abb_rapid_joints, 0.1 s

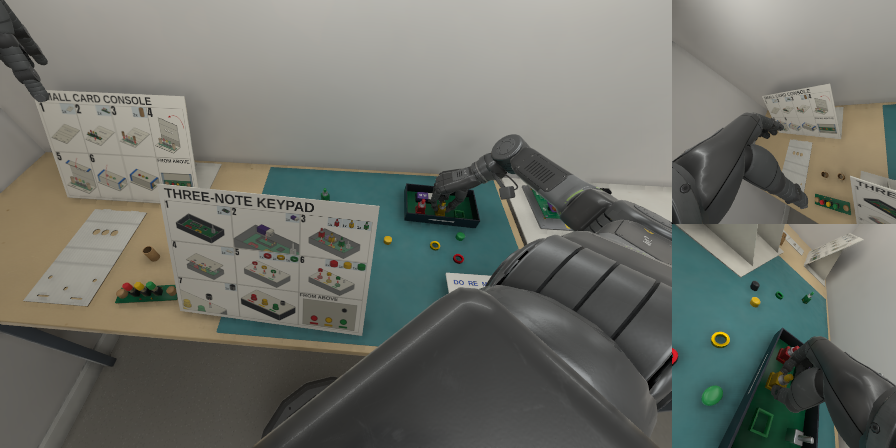R joints -14 65 12 65 108 -69 -86, 311 -594 33, 2 0 -100, 70 71 1, 7, tips 16 30 124, 16 59 125, 6 45 63, -10 42 56, -22 41 51. L joints 88 1 -33 65 27 -108 31, 601 59 467, 0 0 -100, -100 0 0, 96, tips 15 12 123, 21 -106 124, 4 -106 125, -13 -107 122, -28 -104 102. Torso joints 361. Base. Head -35 52. Camera 54 -46 644, 50 -35 -79, -57 -82 0
T_ROB_R: MoveAbsJ [-14.3,64.9,12.0,65.1,107.9,-68.9,-86.0], vmax, fine, tool0;
T_ROB_R: g_MoveTo 6.6;
T_ROB_R: Set_thumb [16.2,30.5,124.1];
T_ROB_R: Set_index [15.7,59.1,124.7];
T_ROB_R: Set_middle [6.4,45.0,63.1];
T_ROB_R: Set_ring [-9.7,42.2,56.1];
T_ROB_R: Set_little [-21.7,41.0,51.2];
T_ROB_L: MoveAbsJ [88.1,1.0,-32.9,65.2,26.9,-108.5,30.7], vmax, fine, tool0;
T_ROB_L: g_MoveTo 96.0;
T_ROB_L: Set_thumb [15.1,12.0,123.1];
T_ROB_L: Set_index [21.1,-105.7,124.2];
T_ROB_L: Set_middle [4.0,-106.2,125.3];
T_ROB_L: Set_ring [-12.5,-106.9,121.5];
T_ROB_L: Set_little [-28.1,-104.4,102.2];
Set_torso [361.2];
Set_base [0.0,0.0,0.0];
Set_head [-35.1,52.3];

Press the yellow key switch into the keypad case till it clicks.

T_ROB_R: MoveAbsJ [-12.5,64.8,10.8,63.7,107.8,-69.6,-86.9], vmax, fine, tool0;
T_ROB_R: g_MoveTo 0.0;
T_ROB_R: Set_thumb [16.1,29.5,124.0];
T_ROB_R: Set_index [15.7,60.1,124.7];
T_ROB_R: Set_middle [6.4,45.0,63.0];
T_ROB_R: Set_ring [-9.7,41.2,56.1];
T_ROB_R: Set_little [-21.3,40.7,51.4];
T_ROB_L: MoveAbsJ [88.2,0.9,-32.9,65.0,26.8,-108.4,30.7], vmax, fine, tool0;
Set_base [0.0,-0.1,0.0];
